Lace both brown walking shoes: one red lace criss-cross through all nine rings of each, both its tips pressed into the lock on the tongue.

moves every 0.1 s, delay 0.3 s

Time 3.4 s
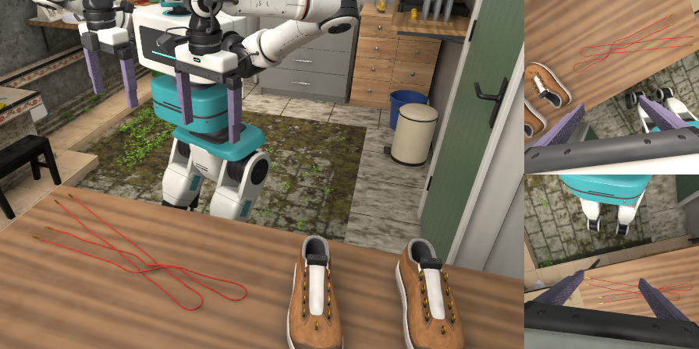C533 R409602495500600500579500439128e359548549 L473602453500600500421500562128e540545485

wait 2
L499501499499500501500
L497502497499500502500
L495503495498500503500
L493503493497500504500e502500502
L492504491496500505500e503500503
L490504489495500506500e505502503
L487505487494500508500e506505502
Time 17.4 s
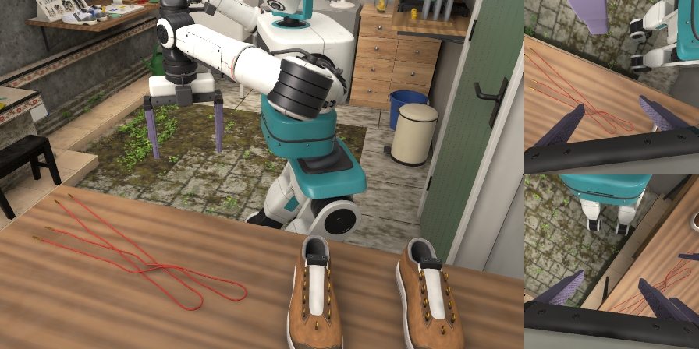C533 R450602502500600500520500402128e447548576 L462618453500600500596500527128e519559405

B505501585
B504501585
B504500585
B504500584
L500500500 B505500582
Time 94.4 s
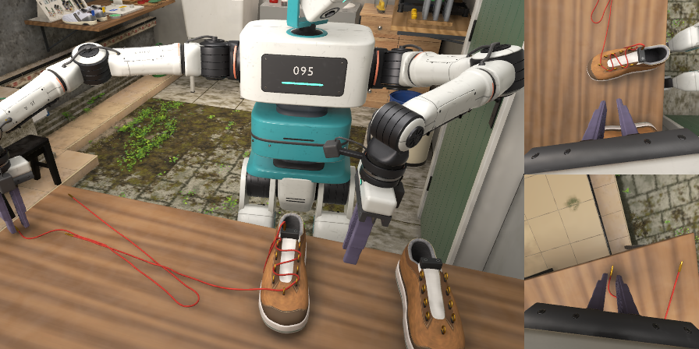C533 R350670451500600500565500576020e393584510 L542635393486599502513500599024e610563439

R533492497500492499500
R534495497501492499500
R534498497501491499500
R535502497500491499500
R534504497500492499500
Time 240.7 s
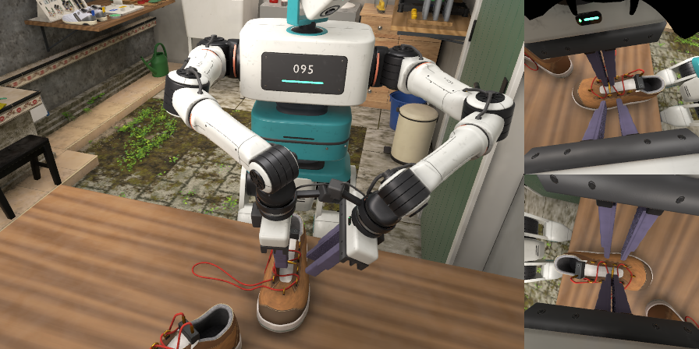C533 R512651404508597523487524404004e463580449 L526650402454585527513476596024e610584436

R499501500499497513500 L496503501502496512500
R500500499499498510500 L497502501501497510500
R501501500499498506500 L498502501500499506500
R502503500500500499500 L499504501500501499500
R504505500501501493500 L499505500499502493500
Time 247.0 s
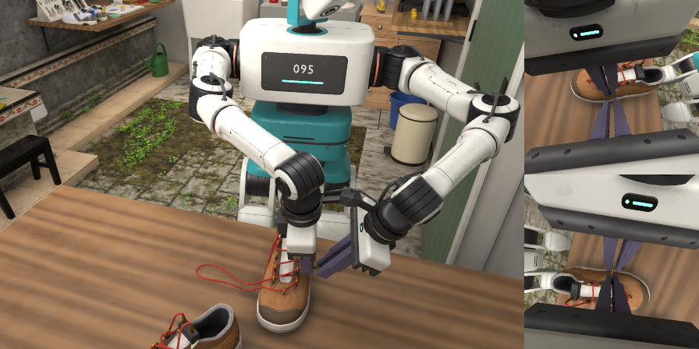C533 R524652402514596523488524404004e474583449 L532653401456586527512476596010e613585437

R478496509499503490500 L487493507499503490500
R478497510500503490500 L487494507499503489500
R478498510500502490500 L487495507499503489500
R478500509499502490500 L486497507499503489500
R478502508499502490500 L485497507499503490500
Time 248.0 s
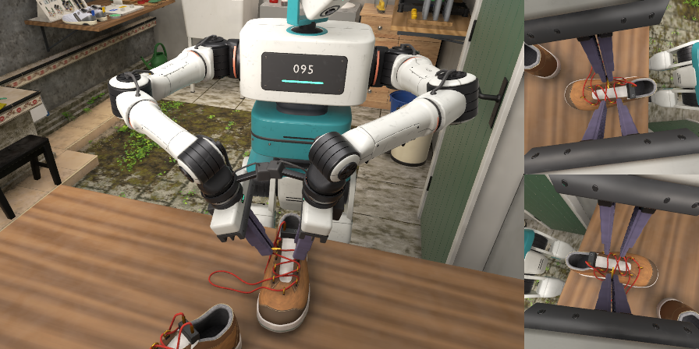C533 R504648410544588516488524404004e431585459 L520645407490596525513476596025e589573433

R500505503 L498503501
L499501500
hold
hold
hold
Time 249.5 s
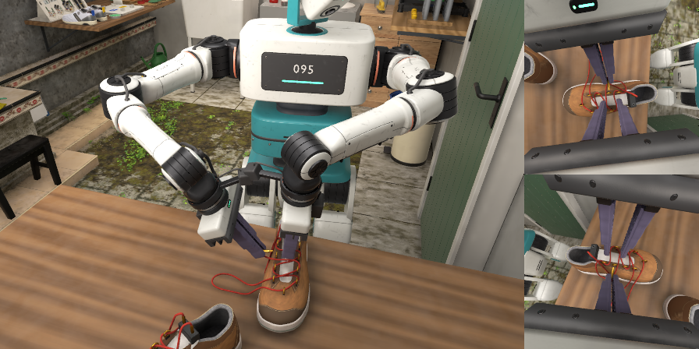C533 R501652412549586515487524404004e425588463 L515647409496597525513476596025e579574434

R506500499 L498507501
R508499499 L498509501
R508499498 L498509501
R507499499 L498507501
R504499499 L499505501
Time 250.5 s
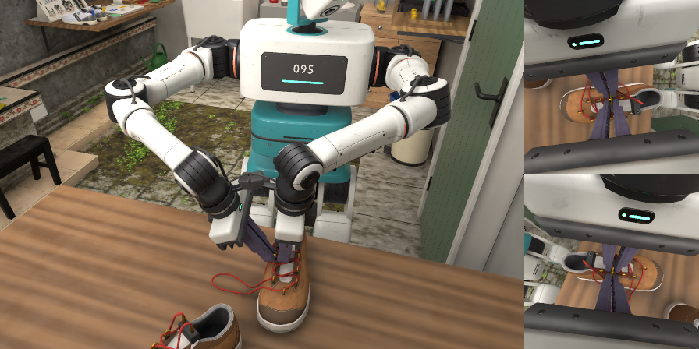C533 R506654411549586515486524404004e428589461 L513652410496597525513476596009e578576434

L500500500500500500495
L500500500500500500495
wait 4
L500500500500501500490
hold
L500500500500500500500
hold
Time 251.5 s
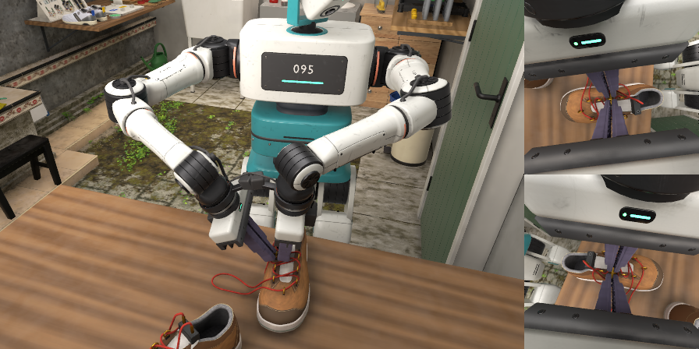C533 R506654411549586515486524404004e428589461 L513652410496597525513476596004e578576434

R500500500500500500510
R500500500500500500506
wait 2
R500499500500500498500 L501499500500500499500
R500496499500501496500 L502499499499501497500
R499493498499502492500 L504498498499502494500
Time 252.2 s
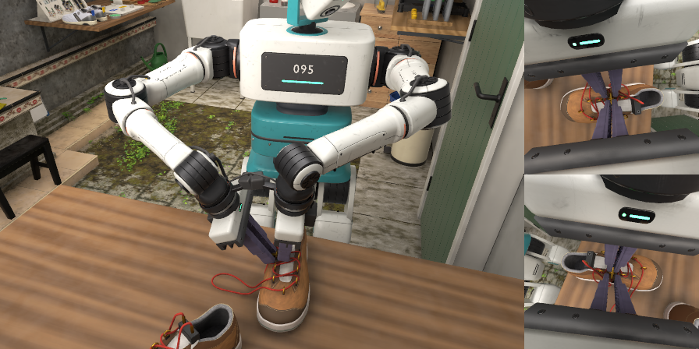C533 R506654411549586515486524404014e428589461 L513652410497597525513476596004e577576434

R500490498498503487500 L506497498499502490500
R502488497498503488500 L507495499498503488500
R506487496499501494500 L506494498498503488500
R511488495 L507494497499502491500
R512493496500499500500 L509495497500501497500
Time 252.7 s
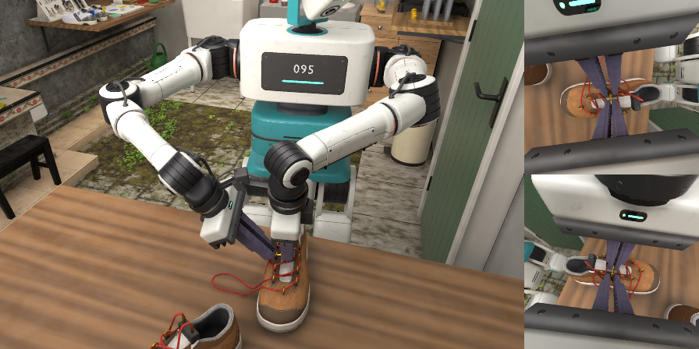C533 R506650410562578511486525404010e424592464 L515651409508597524513476596004e573576435

R511498498 L509494497500500501500
R511502499 L508492497500499503500
R509505500 L504493498
R505506501
R502505501 L500499500500500501500
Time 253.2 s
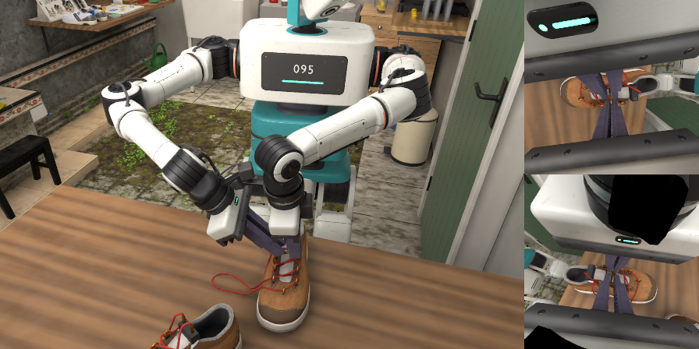C533 R512646408564576511488524404010e425592463 L519648407517596522513476596004e568574436

R501504501
hold
hold
R499501500500500500490
hold
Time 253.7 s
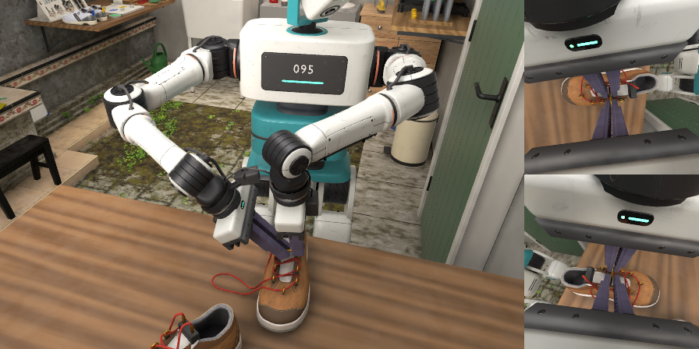C533 R514649409564576511488524404010e427593462 L520646407514597522513476596004e571572436

hold
hold
L500500500500500500510
L500500500500500500506
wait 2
R500499500 L501499500
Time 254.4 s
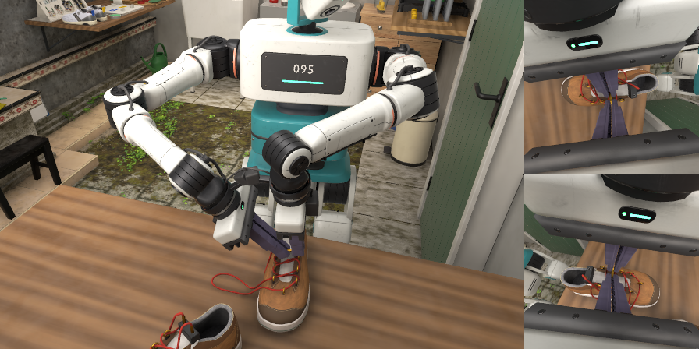C533 R514649409564576511488524404004e427593462 L520646407514596522513476596004e571572436

R500494500 L502495499
R500490500500500501500 L504490499
R500487501500499504500 L506487501501499504500
R501487503501498508500 L508489503502498508515
R501491505502497513500 L509494504502497512500
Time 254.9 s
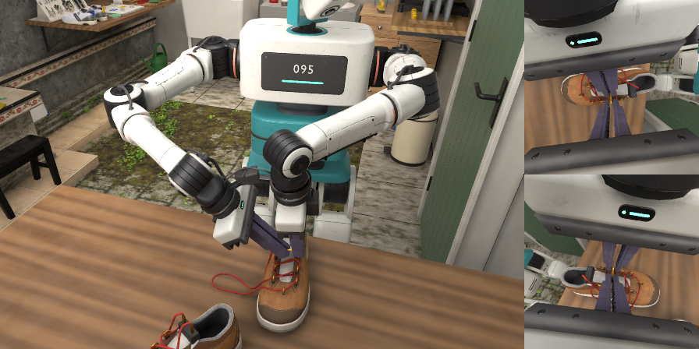C533 R514648409564576511488524404004e426593462 L521645407514596522513476596010e572572436

R500494506503496515500 L508498506502496515500
R500496507503495516500 L507500506503496517500
R500498507502495517500 L507502506503496517500
R500502507502496517500 L506504507503496517500
R500505507502496517500 L504506507503495517500
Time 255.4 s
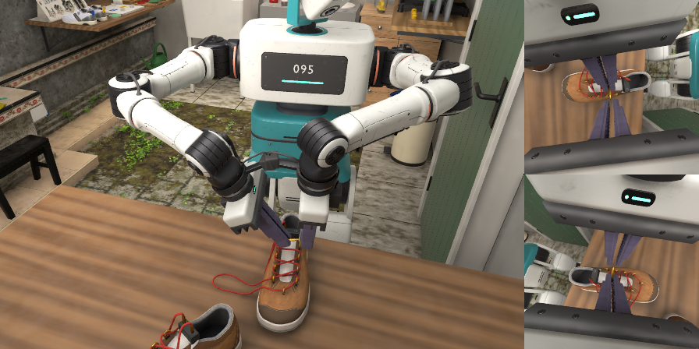C533 R514643411549586515487524404004e432584458 L524641409497597524513476596010e588570434

R500506506502496515500 L503506506502496515500
R499506505502497513500e525489494 L503506505502497513500
R499504504501498509500e518491496 L502505504502498509500
R500503502500499505500e509498498 L501503502501498506500
L500501501
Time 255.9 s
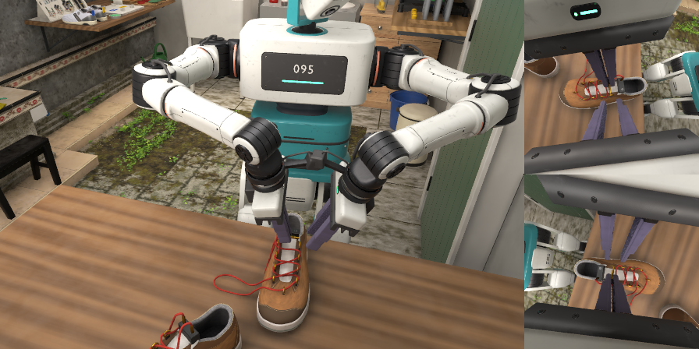C533 R514644414520596522488525404004e447577453 L527643412466590527513476596025e612577437

hold
hold
hold
hold
hold
hold
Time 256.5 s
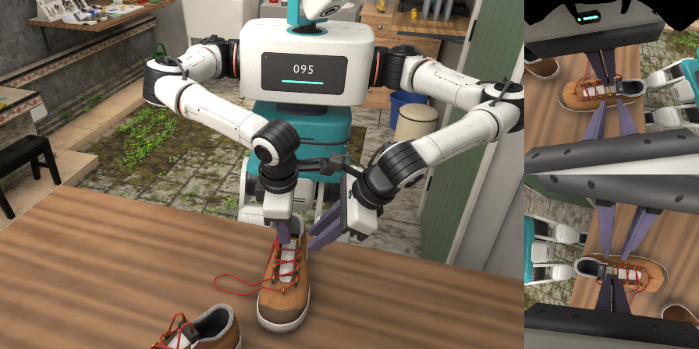C533 R514645415511597523487524404004e452575452 L528645413456586527513476596025e618580439

R500500500501498506500 L498502501501499505485
R500501500502497511500 L496503502502498511500
R500502499502497515500 L496504502502497515500
R499502499502497516500 L496504502502496515500
R499501500502497512500 L496503501502497512500
R500502500501498508500 L497502500501498508500
R502503500499499501500 L498504500500500501500
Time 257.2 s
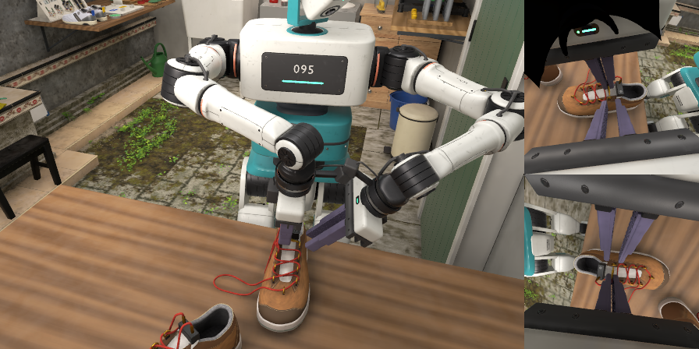C533 R513646415493596526487525404004e462574450 L526646414442577527513476596010e623585441

R504504500499501495500 L499505501499501495500
R505504500499503490500 L499506501499502491500
R507505501499503488500 L499506501499503489500
R507505500498503488500 L499505500498503488500e481484490
R506504500498503489500 L499505500498503488500
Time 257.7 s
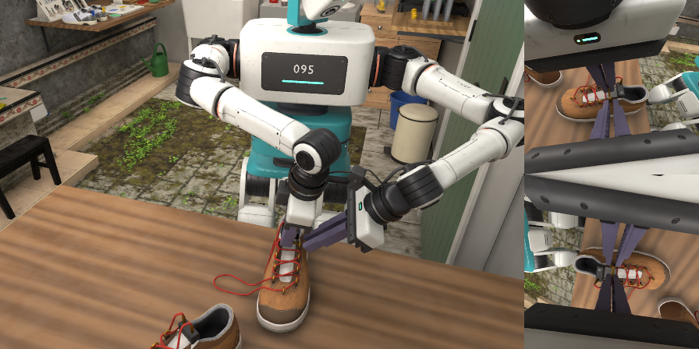C533 R514647415489596526487525404004e469575450 L525648415439574527513476596009e626590442

R505503500499502491500 L500503500499502491500
R504502500500501494500 L500502500499501494500
R502501500500501497500 L501501500
hold
hold
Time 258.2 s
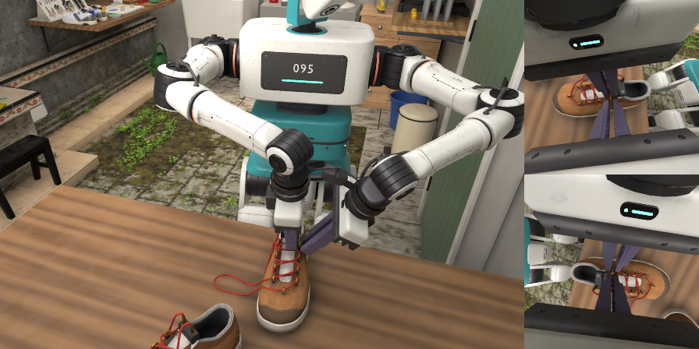C533 R517650415508597524487525404004e458577450 L525651415455585528513476596009e617583438

hold
L500500500500500500491
hold
hold
hold
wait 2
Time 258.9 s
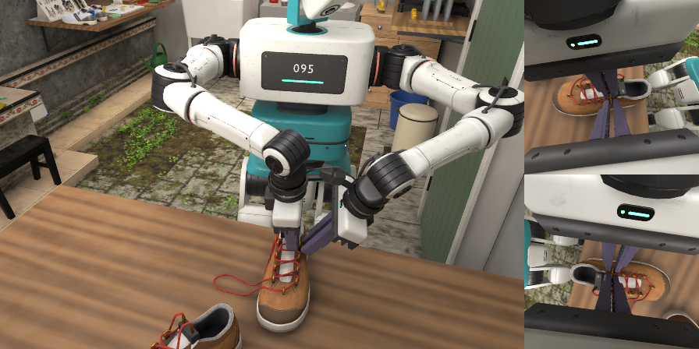C533 R518650415510597524487525404004e456577450 L525651415456586527513476596004e616582438

hold
hold
R500500500500500500510
R500500500500500500506
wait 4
R500498500
R499495499 L502501500
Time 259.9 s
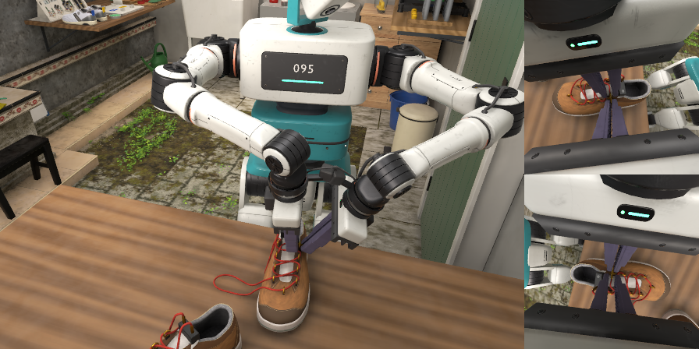C533 R518650415510597524487525404010e456577450 L525651415456586527513476596004e616582438

R499492498 L505501500
R500490498 L507502499
R502490497499501496500 L507502499
R504492497498502489500 L507502499
R504495497498504483500 L507501500
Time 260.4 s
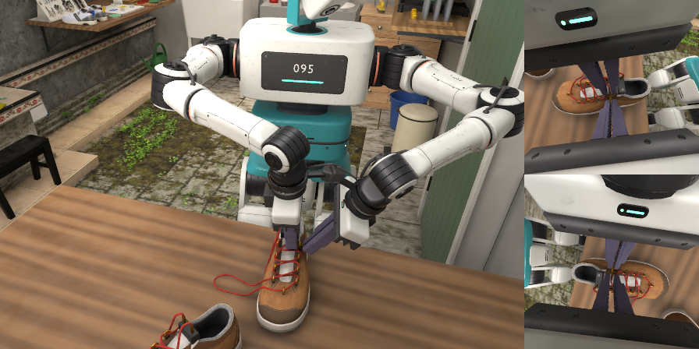C533 R517647415510597524487525404010e456576450 L526651415456586527513476596004e617582438

R504495498498505482500 L506501500
R505496498497505482500 L506500499
R505497498497504482500 L506499498500501499500
R505498499498504481500 L505499498
R505498499498505481500 L505499499500500499500
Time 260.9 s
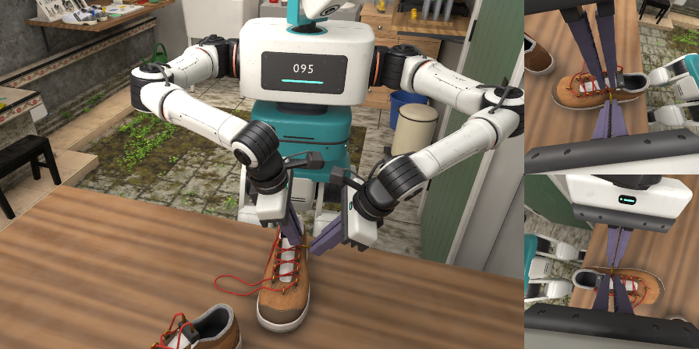C533 R520643413535592519487524404010e445579453 L530652414456586527513476596004e619583439

R504500499498505482500 L505498499500500499500
R505501499497505482500 L505497498499500498500
R509504499498503486500 L505496497
R517509500499501493500e502511500 L504496498
R519512500 L504497498500500499500
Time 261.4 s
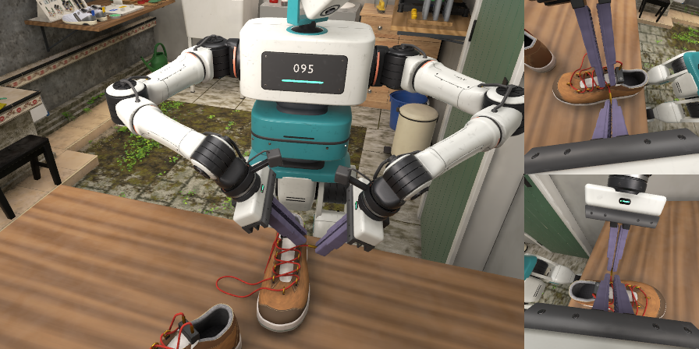C533 R522643413565575510487524404010e429589460 L533651414458587527513476596004e620582440

R513513501
R505510502
R501506502
hold
R500501500
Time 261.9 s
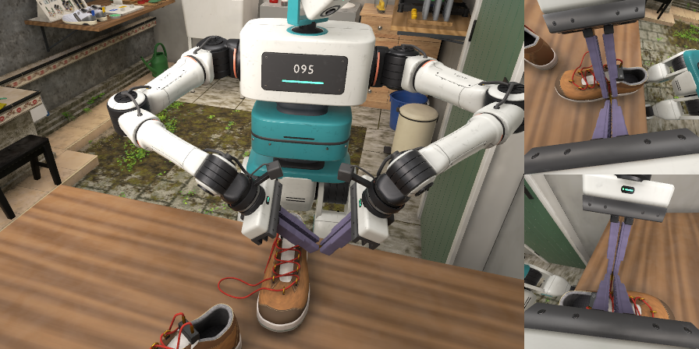C533 R529648413572569508488524404010e428596461 L534650413460588527513476596004e621581440

R500500500500500500491
R500500500
R500500500
hold
hold
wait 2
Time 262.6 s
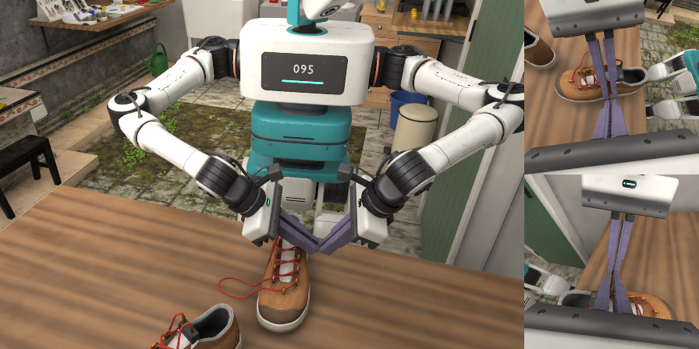C533 R529649413572569508488524404004e428597462 L534650413460588527513476596004e621581440

hold
L500500500500500500510
L500500500500500500506
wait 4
R500498500 L503496499
R500495501 L508489499
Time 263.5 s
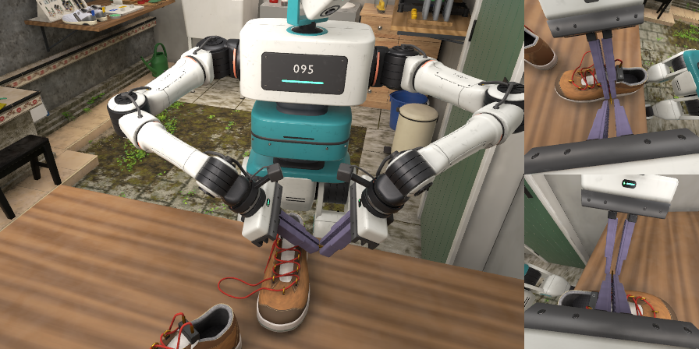C533 R529649413572569508488524404004e428597462 L534650413460588527513476596013e621581440

R500487502 L516485496498501498500
R499478502 L527484491496501496500
R497471503 L534485487494501495500
R496466504 L538488486493501493500
R495463504 L539490486493501492515
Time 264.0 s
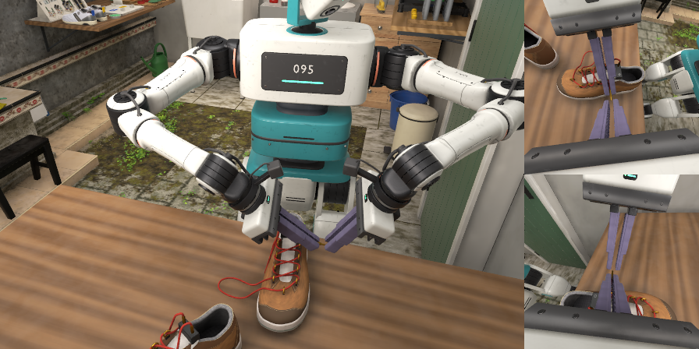C533 R529646414572569508488524404004e428596462 L538646412461588526513477597009e623579441

R494460505 L539491485493501492500
R493458505501500499500 L539491484493501492500
R493457505 L539491484493501492500
R493458504e497478503 L537491486493501493500e511490510
R494458503 L533492487493501494500
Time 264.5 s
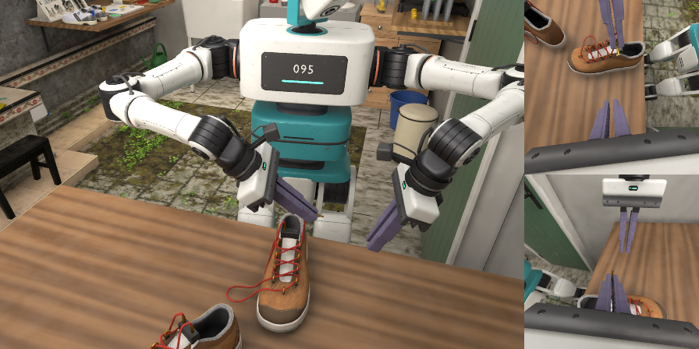C533 R527628416572569508487524404004e425587463 L558639404472595515512488599009e631573446

R495458502 L525493490495501495500
R496458501 L517496494497501496500
R496459500 L509498496
R497458498 L504499499499500499500
R498458498 L500500500
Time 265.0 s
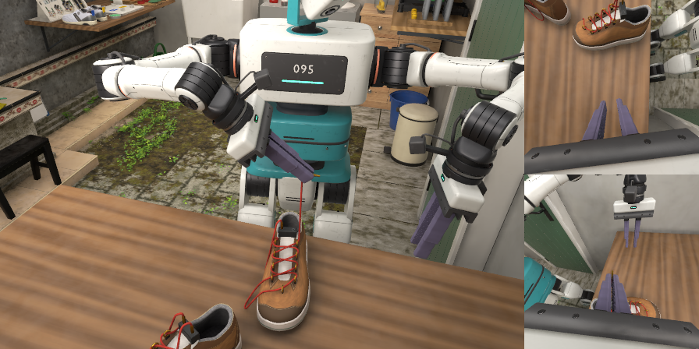C533 R523605417572569508487524404004e423576464 L576635397484599504513498599024e636569451

R498458498
R497460498
R498464498 L500500500
R499472499
R499482499
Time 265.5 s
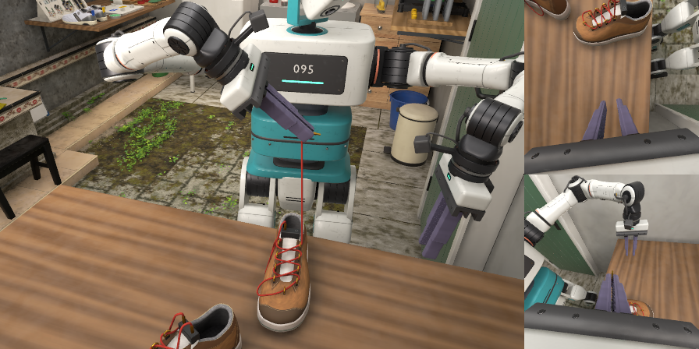C533 R522583417572569508488525404004e428566464 L579634396486599502514500599024e637569452

R503495497499500500500
R510509494499499501500
R520527488498498503500e514504491
R529546482497496507500e526507485
R532559479495493510500e536509481
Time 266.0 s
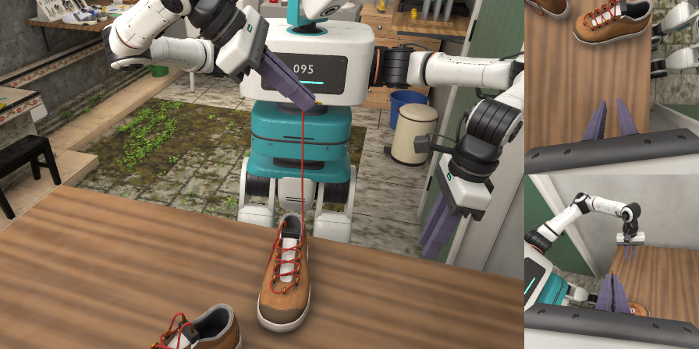C533 R521570416572569508488524404004e432560463 L579634396486599502514500599024e637569452

R531565481493491512500
R526565485491490515500
R520564489490488518500
R513560494488485521500
R506554499487483523500
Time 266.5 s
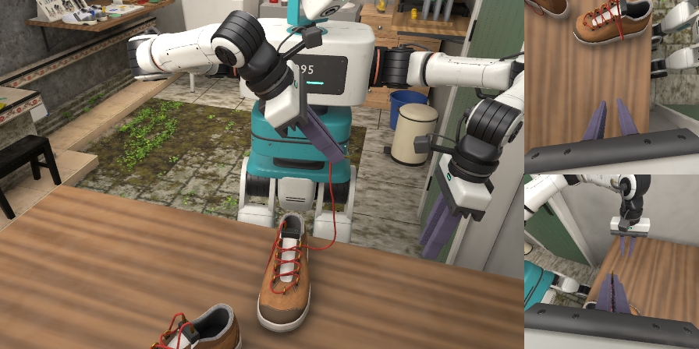C533 R536595407561579510496516401004e448564455 L579634396486599502514500599024e637569452

R499544504486483524500
R492534508486482525500
R485523510487482525500
R480514512487482525500
R477508514487482525500
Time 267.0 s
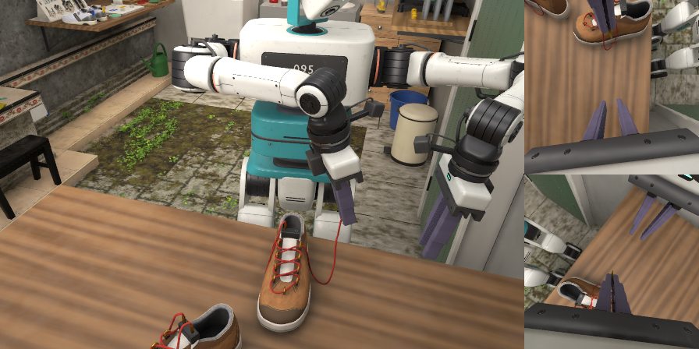C533 R542626405524597503522498402004e468567451 L579634396486599502514500599024e637569452

R474505516487482525500
R473505517488483524500
R474506517490485522500
R476507517492488518500
R480508516494491513500e505488506
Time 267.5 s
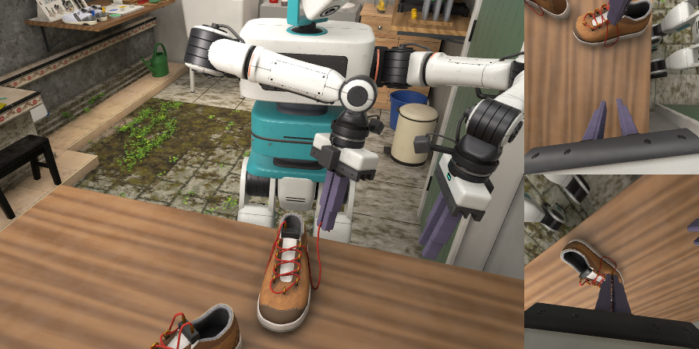C533 R531634412480595478556492418004e475558454 L579634396486599502514500599024e637569452

R486507512496495508500e503492504
R493506507
R498504502
R500502500501500500500
hold
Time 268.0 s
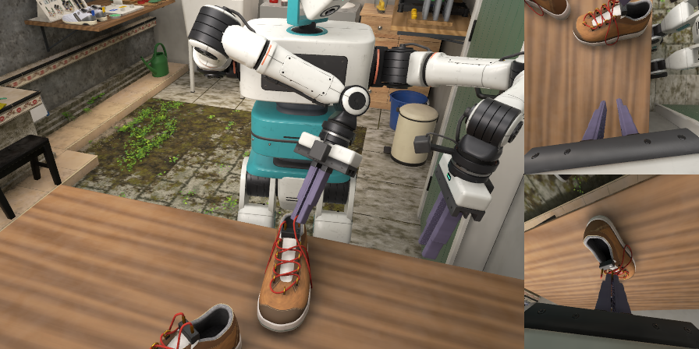C533 R519637420461582457574500432004e478551457 L579634396486599502514500599024e637569452

hold
R500500500
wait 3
R500503500499500499500
R500505500
R499506500
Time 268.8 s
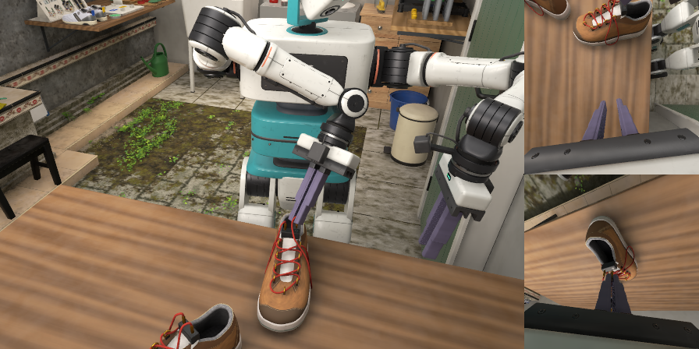C533 R519639421460582458574501432004e478552457 L579634396486599502514500599024e637569452

R500506500
R500506500
R500506500
R500507500
R500509500
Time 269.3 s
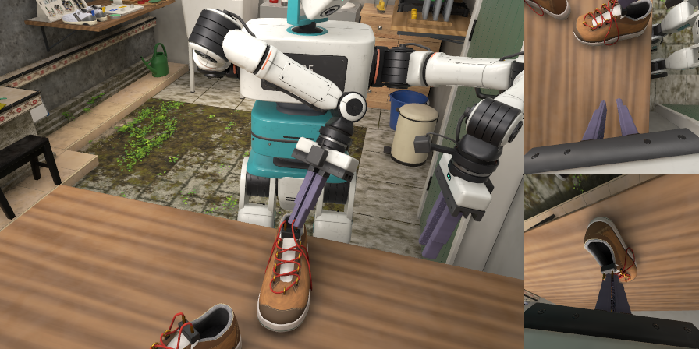C533 R519641421461581457574499432004e478553456 L579634396486599502514500599024e637569452

R500509500501500499500
R500509500
R500506500
hold
hold
